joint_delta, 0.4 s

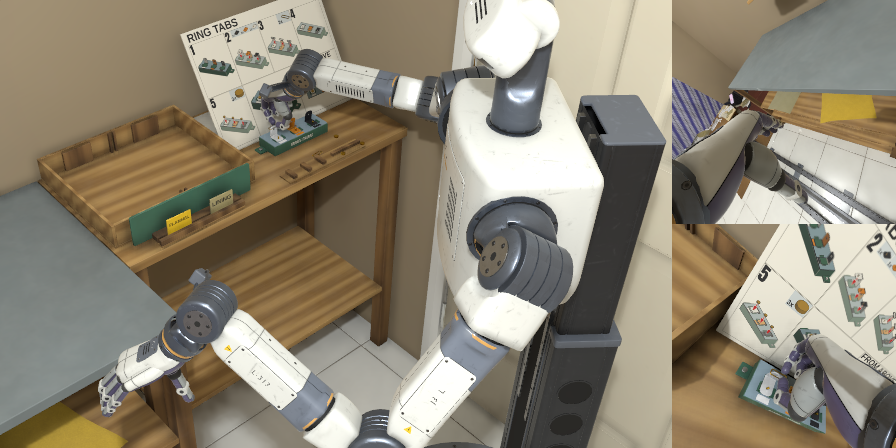R joints -10 57 23 75 36 -59 33, 411 -743 828, -1 0 -100, 59 -80 0, 1, tips 17 34 106, 19 55 108, 6 45 64, -10 41 58, -22 41 52. L joints 31 14 -20 103 11 -92 23, 602 167 911, 0 0 -100, -100 0 0, 96, tips 15 12 123, 21 -106 124, 4 -106 125, -13 -107 122, -28 -104 102. Torso joints 708. Camera 375 1083 1978, -5 -78 -62, -100 5 2

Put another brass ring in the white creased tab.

R516487482475492526496499t500503498i501496498m500500500r500500500l501499501
